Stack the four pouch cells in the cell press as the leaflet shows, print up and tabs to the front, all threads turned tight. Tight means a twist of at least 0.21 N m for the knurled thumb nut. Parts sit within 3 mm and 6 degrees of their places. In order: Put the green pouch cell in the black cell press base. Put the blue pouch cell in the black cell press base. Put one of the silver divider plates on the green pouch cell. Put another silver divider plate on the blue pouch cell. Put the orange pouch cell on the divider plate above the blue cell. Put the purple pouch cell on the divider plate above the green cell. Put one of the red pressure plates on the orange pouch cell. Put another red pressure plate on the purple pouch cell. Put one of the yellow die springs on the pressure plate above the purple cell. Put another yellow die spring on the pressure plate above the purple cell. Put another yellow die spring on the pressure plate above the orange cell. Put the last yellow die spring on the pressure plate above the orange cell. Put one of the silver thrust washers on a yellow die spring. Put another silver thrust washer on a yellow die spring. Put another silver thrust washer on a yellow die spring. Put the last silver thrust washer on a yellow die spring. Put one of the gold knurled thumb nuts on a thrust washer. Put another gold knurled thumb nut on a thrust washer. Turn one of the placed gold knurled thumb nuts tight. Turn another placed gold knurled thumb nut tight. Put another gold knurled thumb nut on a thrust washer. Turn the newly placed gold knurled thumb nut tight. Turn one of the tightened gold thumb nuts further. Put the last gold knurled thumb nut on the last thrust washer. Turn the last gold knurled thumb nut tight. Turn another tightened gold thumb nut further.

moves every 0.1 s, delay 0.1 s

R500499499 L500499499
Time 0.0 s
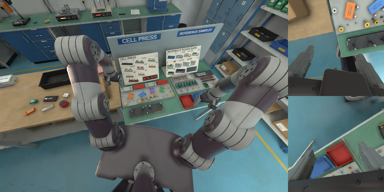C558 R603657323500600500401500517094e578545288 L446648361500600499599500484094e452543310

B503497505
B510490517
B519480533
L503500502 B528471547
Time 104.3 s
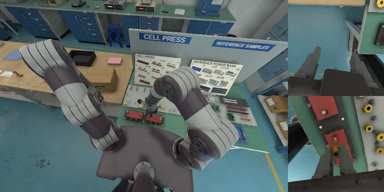C558 R511677314501600500533500595018e526555291 L418665330500600500595500468066e434543305

hold
R498500499
R496501500
R496501501500500501500
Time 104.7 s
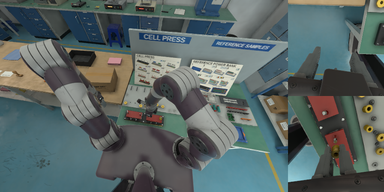C558 R511677314501600500533500595018e526555291 L418665330500600500595500468066e434543305

R496502502
R497502501
R497503500
R498504500
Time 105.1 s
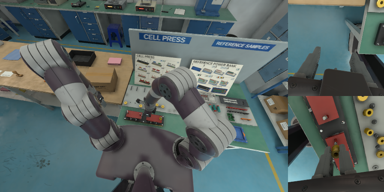C558 R509678315500600500533500595018e524556292 L418665330500600500595500468066e434543305

R500504500
R501504499
R501505499
R500505499
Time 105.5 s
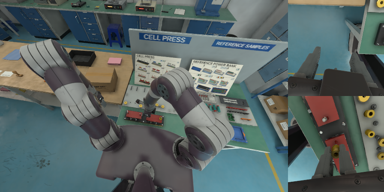C558 R508680315500600500533500595018e523558293 L418665330500600500595500468066e434543305

R500505499
R501505499
R501504499
R501504499
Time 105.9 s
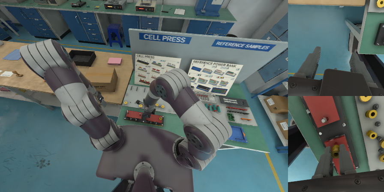C558 R508683315500600500533500595018e522560295 L418665330500600500595500468066e434543305

R501505499
R501505499
R501505499
R501505499
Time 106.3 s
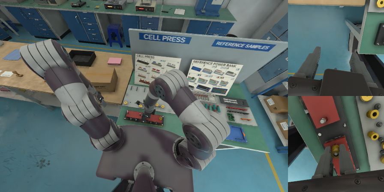C558 R508685315500600500533500595018e522562296 L418665330500600500595500468066e434543305

R500504499
R500504499
R501505499
R501505499
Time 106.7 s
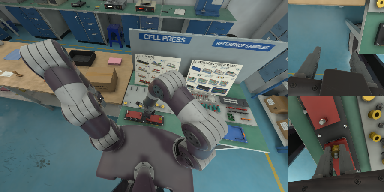C558 R508688315500600500533500595018e521564297 L418665330500600500595500468066e434543305

R501505499
R501503499
hold
hold
R501499499
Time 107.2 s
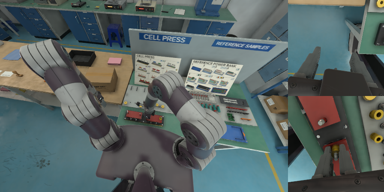C558 R508689315500600500533500595018e520565298 L418665330500600500595500468066e434543305

hold
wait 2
R501500499500500500512
hold
hold
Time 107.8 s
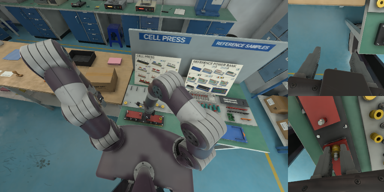C558 R508689315500600500533500595030e520565298 L418665330500600500595500468066e434543305

hold
R500493499
R500486499
R501479499
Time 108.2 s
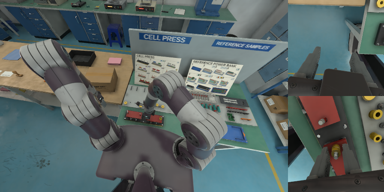C558 R508687315500600500533500595030e521564297 L418665330500600500595500468066e434543305

R502475502
R508479519499498500500
R514489538499496500500
R517512546500495499500
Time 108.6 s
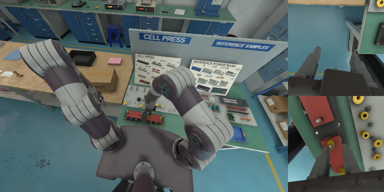C558 R510678321499600499531501595030e525558295 L418665330500600500595500468066e434543305

R516532544501495499500
R512535533501496499500
R509527520501497500500
R505513509
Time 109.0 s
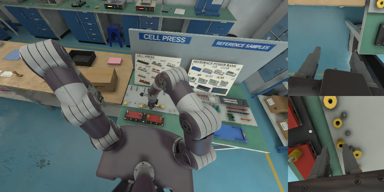C558 R516690337500600499524501597030e528569307 L418665330500600500595500468066e434543304

hold
R501500499
hold
hold
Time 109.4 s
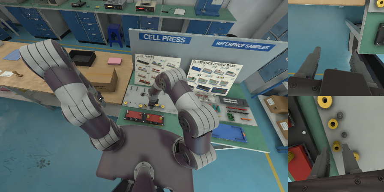C558 R516692339500600500524500597030e528572310 L418665330500600500595500468066e434543305

hold
R501505499
R502510499
R502512499
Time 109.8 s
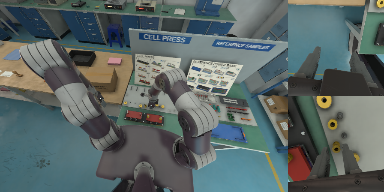C558 R517694339500600500524500597030e528573310 L418665330500600500595500468066e434543305

R501512499
R501509499
R501504499
R501501499
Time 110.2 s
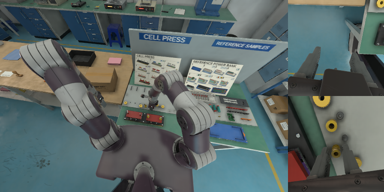C558 R517699339500600500524500597030e528577312 L418665330500600500595500468066e434543305

hold
R500500499501500500485
hold
R501499499
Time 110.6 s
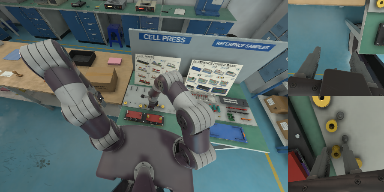C558 R517699339500600500524500597030e527578312 L418665330500600500595500468066e434543305

hold
hold
hold
hold
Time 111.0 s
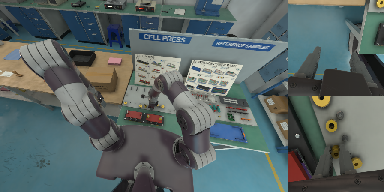C558 R517699339500600500524500597018e528578312 L418665330500600500595500468066e434543305

hold
R500494499500500500494
R501489499
R501484499
R500478499
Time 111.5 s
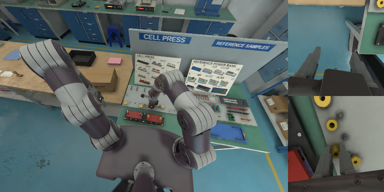C558 R517696339500600500524500597018e528576311 L418665330500600500595500468066e434543305

R496469494
R490461489
R479463477499498500500
R469471466
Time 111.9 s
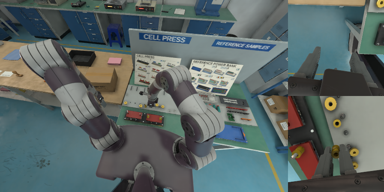C558 R513682335500600501523499597018e528566305 L418665330500600500595500468066e434543304

R465483462499498500500
R466493463499498500500
R473499471
R482502480
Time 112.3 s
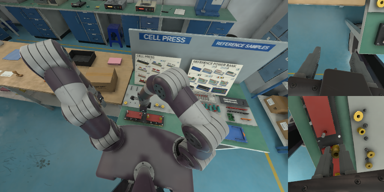C558 R499676321501600501520499598018e521558294 L418665330500600500595500468066e434543305

R491502489
hold
hold
hold
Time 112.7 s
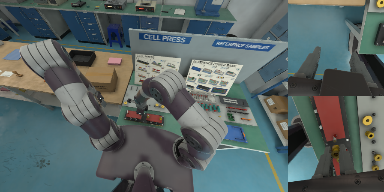C558 R496677317501600500520500598018e517558291 L418665330500600500595500468066e434543305

R499499499
R497500499
R495501500
R495501500500500501500
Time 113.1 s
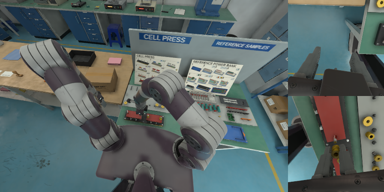C558 R495677317501600500520500598018e517559291 L418665330500600500595500468066e434543305

R496502500
R497502500
R497503500
R498503499
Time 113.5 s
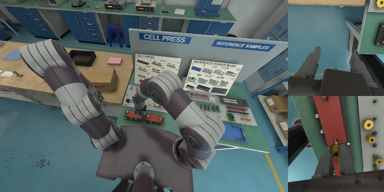C558 R492678317500600500520500598018e516560292 L418665330500600500595500468066e434543305

R500504499
R501505499
R501505499
R501505499
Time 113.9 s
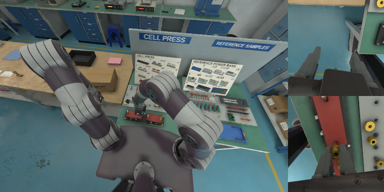C558 R492680318500600500520500598018e515561293 L418665330500600500595500468066e434543305

R501505499
R501504499
R501504499
R501505499
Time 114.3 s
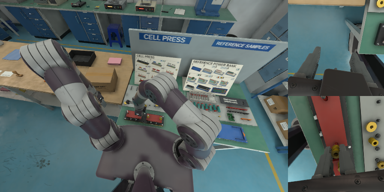C558 R492683317500600500520500598018e514563294 L418665330500600500595500468066e434543305

R501505499
R500505499
R500504499
R501504499
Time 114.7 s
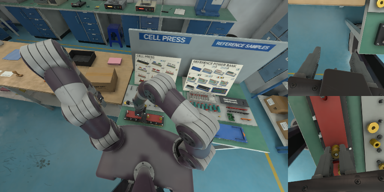C558 R492685317500600500520500598018e513565295 L418665330500600500595500468066e434543305

R501505499
R501505499
R501505499
R501504499
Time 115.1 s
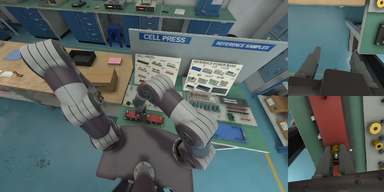C558 R492688317500600500520500598018e512567295 L418665330500600500595500468066e434543305

R500504499
hold
R501501499
hold
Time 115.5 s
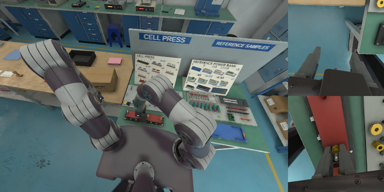C558 R492689318500600500520500598018e512568296 L418665330500600500595500468066e434543305

hold
R501499499
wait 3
R501500499500500500512
hold
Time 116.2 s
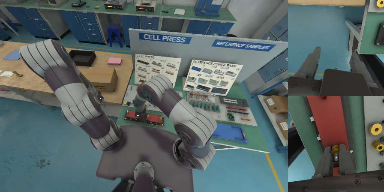C558 R492689318500600500520500598018e512568296 L418665330500600500595500468066e434543305

hold
hold
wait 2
R501493499
R501486499
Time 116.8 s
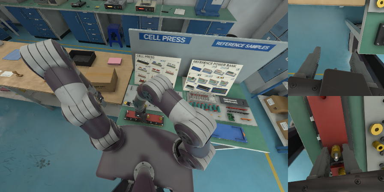C558 R492689317500600500520500598030e512568296 L418665330500600500595500468066e434543305

R501479499
R502475501500499500500
R507477513500497500500
R513484526500495500500
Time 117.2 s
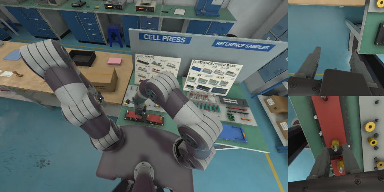C558 R493680319500600500519500598030e515562293 L418665330500600500595500468066e434543305

R517501536500491499500
R519517541500488499500
R518527537501488500500
R515530529501490500500
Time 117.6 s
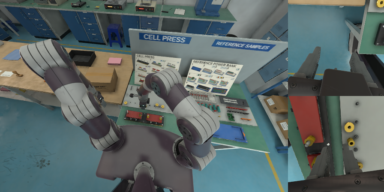C558 R499682334500600499505501600030e519565301 L418665330500600500595500468066e434543305

R511524520501493499500
R507516513501496500500
R503508506
hold
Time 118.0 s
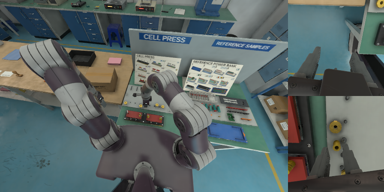C558 R504692342500600499496501600030e521575310 L418665330500600500595500468066e434543304

R501500499
R501500499501500500500
hold
hold
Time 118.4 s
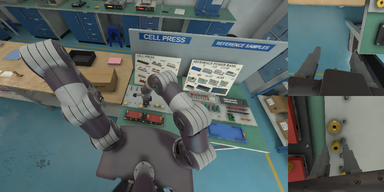C558 R504692343500600500496500600030e521576310 L418665330500600500595500468066e434543305

R501504498
R501508498
R501510499
R501510499
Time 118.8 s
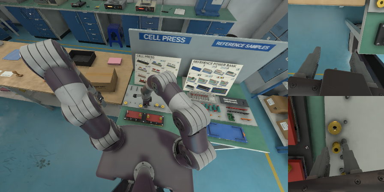C558 R504695343500600500496500600030e521577310 L418665330500600500595500468066e434543305

R501508499
R500504499
hold
R501500499
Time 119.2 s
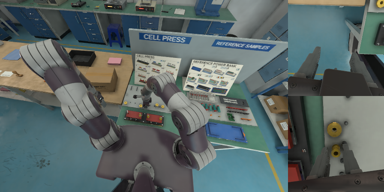C558 R504698343500600500496500600030e520580311 L418665330500600500595500468066e434543305

R501499499500500500485
R501499499
hold
R501500499500500500495
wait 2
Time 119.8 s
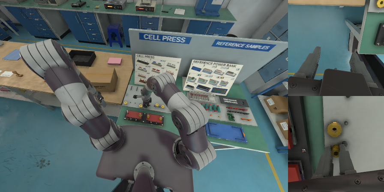C558 R504698343500600500496500600018e520580312 L418665330500600500595500468066e434543305

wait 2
R501494499
R501489499
R500483499
R499478498
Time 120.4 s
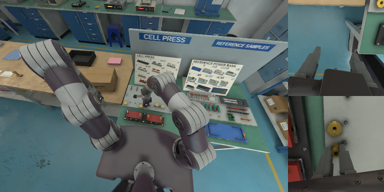C558 R504696343500600500496500600018e520579311 L418665330500600500595500468066e434543304

R492467493
R481458487
R465462478
R451472469
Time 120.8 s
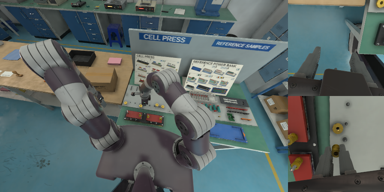C558 R499683340500600501496499600018e520568305 L418665330500600500595500468066e434543304

R446485466
R448494467
R458500473
R472501481
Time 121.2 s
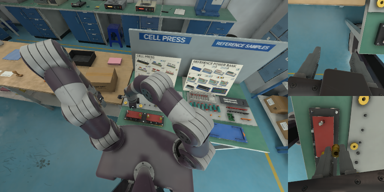C558 R478675327501600501496499600018e509565295 L418665330500600500595500468066e434543305

R486501490
R496500496
hold
hold
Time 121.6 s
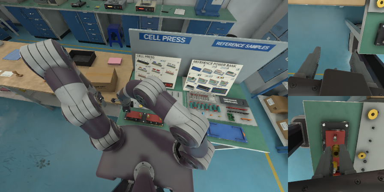C558 R470676322500600500496500600018e505566292 L418665330500600500595500468066e434543305

R500500499
R498500499
R496500499
R495501499
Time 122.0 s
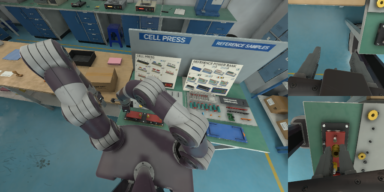C558 R469676322500600500496500600018e505566292 L418665330500600500595500468066e434543305

R496502498
R496503498
R496503499500500501500
R498503499
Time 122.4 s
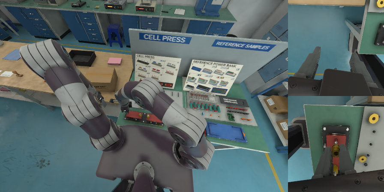C558 R467677322500600500496500600018e503568292 L418665330500600500595500468066e434543305

R500504499
R501504499
R501504499
R501505499
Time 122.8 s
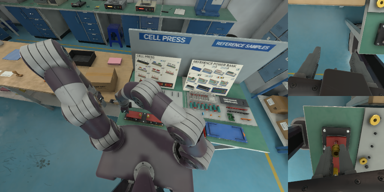C558 R467679322500600500496500600018e502569293 L418665330500600500595500468066e434543305

R500505499
R501504499
R501504499
R501505499
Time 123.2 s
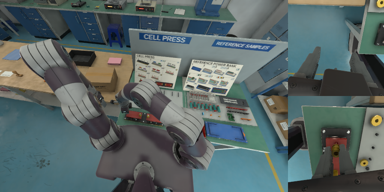C558 R467682322500600500496500600018e502571293 L418665330500600500595500468066e434543305

R501505499
R501504499
R500504499
R500505499
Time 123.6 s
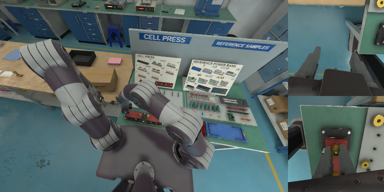C558 R467684322500600500496500600018e501573294 L418665330500600500595500468066e434543305

R501505499
R501504499
R501504499
R501504499
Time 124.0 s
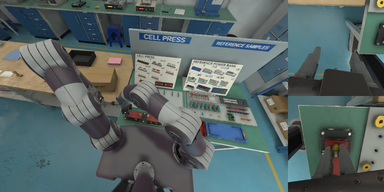C558 R467686322500600500496500600018e501575294 L418665330500600500595500468066e434543305

R501504499
R501504499
hold
hold
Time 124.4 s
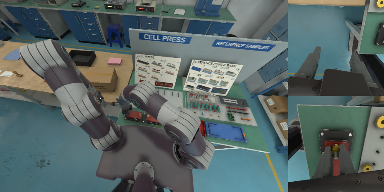C558 R467688322500600500496500600018e500576295 L418665330500600500595500468066e434543305

R501499499
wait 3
R501500499500500500512
hold
hold
